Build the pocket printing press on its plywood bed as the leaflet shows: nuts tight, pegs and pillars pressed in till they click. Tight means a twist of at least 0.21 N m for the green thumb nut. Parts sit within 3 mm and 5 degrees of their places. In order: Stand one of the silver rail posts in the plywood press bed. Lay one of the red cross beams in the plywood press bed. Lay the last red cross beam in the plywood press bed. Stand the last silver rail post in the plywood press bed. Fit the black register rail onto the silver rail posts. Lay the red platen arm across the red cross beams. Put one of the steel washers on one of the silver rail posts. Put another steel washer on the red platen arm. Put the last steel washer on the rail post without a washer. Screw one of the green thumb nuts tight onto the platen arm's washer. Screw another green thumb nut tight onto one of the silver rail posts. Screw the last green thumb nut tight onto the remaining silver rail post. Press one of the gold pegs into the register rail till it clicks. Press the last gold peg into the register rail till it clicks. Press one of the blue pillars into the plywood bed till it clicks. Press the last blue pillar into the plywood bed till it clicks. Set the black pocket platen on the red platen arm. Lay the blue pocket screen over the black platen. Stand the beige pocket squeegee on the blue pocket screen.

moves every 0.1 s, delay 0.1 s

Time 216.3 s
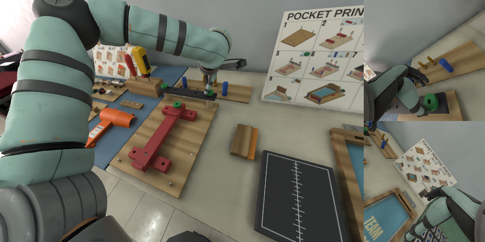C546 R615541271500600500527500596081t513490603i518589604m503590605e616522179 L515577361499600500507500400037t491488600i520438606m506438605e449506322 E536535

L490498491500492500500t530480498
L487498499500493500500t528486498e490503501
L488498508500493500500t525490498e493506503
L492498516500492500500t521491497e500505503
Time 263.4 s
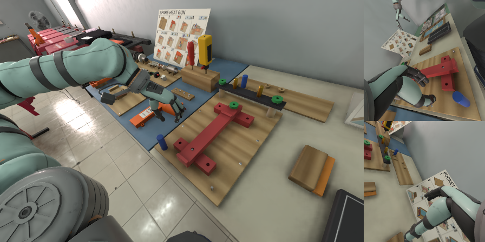C546 R614541271500600500527500596081t513490603i518589604m503590605e615522179 L481569322502600496401502511029t513481604i520439605m506439605e391524299 E536535

L539490532502483500500t500502500i500499500m500499500
L539490532502483500500e535498531
L539490532501483500500e537497528
L539490532502483500500
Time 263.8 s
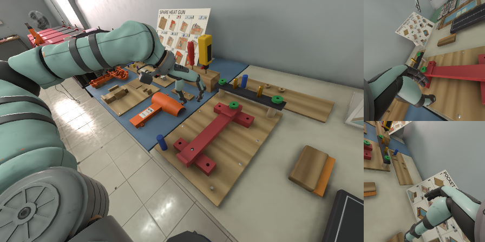C546 R614541271500600500527500596081t513490603i518589604m503590605e615522179 L498566336501600496401501486029t513481604i520439605m506439605e405524314 E536535

L539493532502483500500
L539495533502483500500
L539497533502483500500
L539499533502484500500
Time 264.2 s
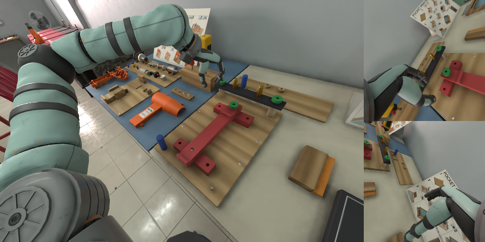C546 R614541271500600500527500596081t513490603i518589604m503590605e615522178 L514563349501600497407500464030t513482604i520439605m506439605e423523324 E536535

L539499533502484500500
L539499533502483500500e553498507
L539500533502483500500e556498503
L539500533503483500500
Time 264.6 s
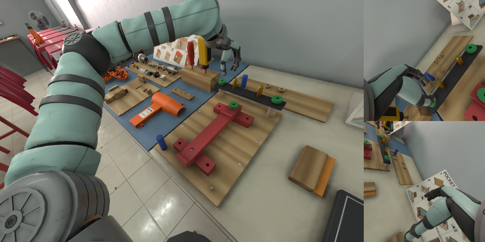C546 R614541271500600500527500596081t513490603i518589604m503590605e615522178 L533562365501600497420499440030t513482604i520439605m506439605e444522328 E536535

L539501533503483501500
L536505531503484501500
L525517521502489500500
L513528512502494500500
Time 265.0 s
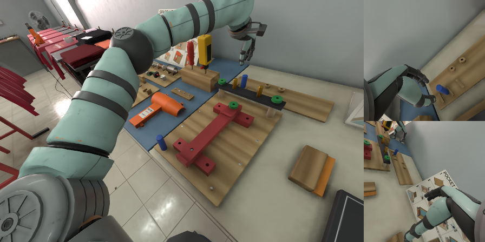C546 R614541271500600500527500596081t513490603i518589604m503590605e614522178 L551564379499600498437498422030t513482604i520439605m506439605e470525326 E536535

L503529506502497500500
L498525502
L498516499
L498507499
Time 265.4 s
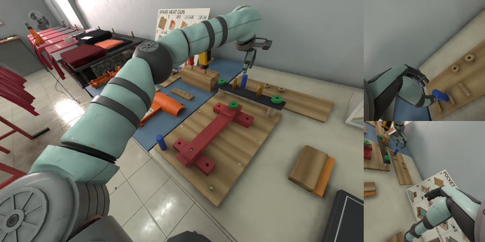C546 R614541271500600500527500596081t513490603i518589604m503590605e614522178 L554574383499600499442499419030t513482604i520439605m506439605e476532326 E536535

hold
L498500499
hold
hold
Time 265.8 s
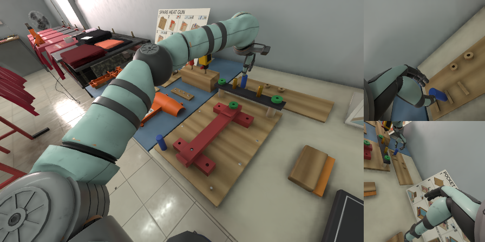C546 R614541271500600500527500596081t513490603i518589604m503590605e614522178 L554578383499600500442500419030t513482604i520439605m506439605e476533326 E536535

hold
hold
hold
L498498498
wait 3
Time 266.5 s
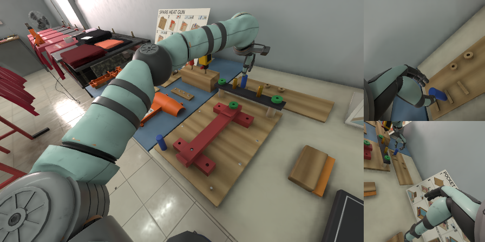C546 R614541271500600500527500596081t513490603i518589604m503590605e614522178 L554578383499600500442500419030t513482604i520439605m506439605e476533326 E536535

L497505499
L496512498
L496515498
L498513499
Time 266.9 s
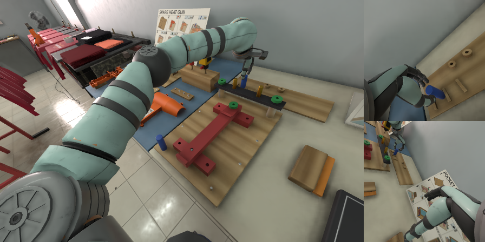C546 R614541271500600500527500596081t513490603i518589604m503590605e614522178 L554582383499600500442500419030t513482604i520439605m506439605e475534327 E536535

L498507499
hold
hold
Lt500497500i500502500m500502500
Lt500495500i500505500m500504500
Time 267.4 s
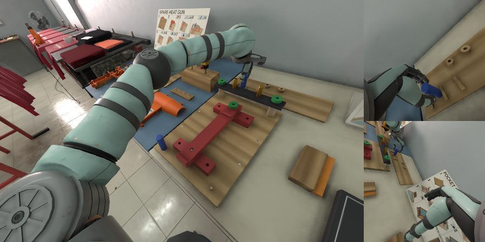C546 R614541271500600500527500596081t513490603i518589604m503590605e614522178 L553585383499600500442500419030t513482604i520439605m506439605e475536327 E536535

Lt500495500m500505500
Lt500495500i500505500m500505500
Lt500496500i500505500m500505500
Lt500496500i500505500m500505500
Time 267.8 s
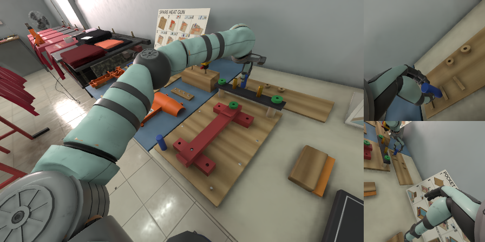C546 R614541271500600500527500596081t513490603i518589604m503590605e614522178 L553585383499600500442500419019t513476605i520445605m506445605e475536327 E536535

Lt500501500i500499500m500505500
Lt500495499i500503499m500501499
Lt501486496i499507498m499504498
Lt502481494i499509497m499506497
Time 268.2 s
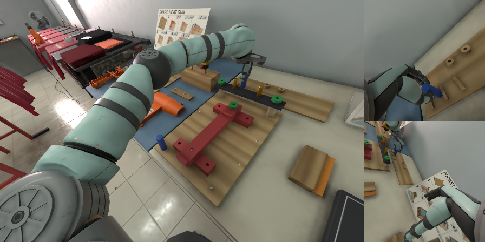C546 R614541271500600500527500596081t513490603i518589604m503590605e614522178 L553585383499600500442500419017t513476605i520446605m506447605e475535327 E536535

L499497499t502483494
L499492499t502484495i498509497m500507497
L498486499i498510497e504494497
L498483499t502484495m500508497
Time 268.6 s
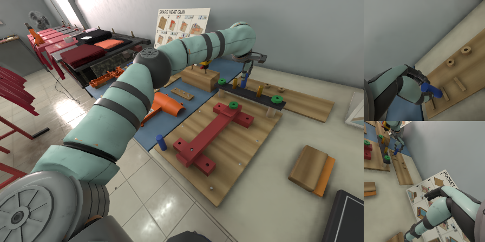C546 R614541271500600500527500596081t513490603i518589604m503590605e614522178 L554583383499600500442500419014t513474604i520446605m505447605e475535327 E536535

L499483498t502483494
L498489498
L498493499t502482494i498511497
hold
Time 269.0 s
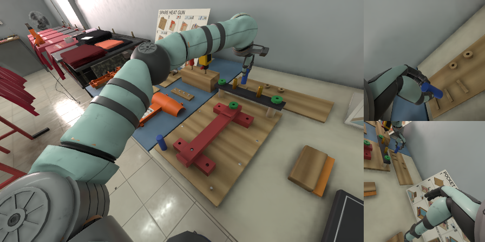C546 R614542271500600500527500596081t513490603i518589604m503590605e614522178 L553578383499600500442500419014t513474604i520446605m505449605e475532327 E536535

Lt501485495i498510497m500505498
hold
Lt502486495i498512496
hold
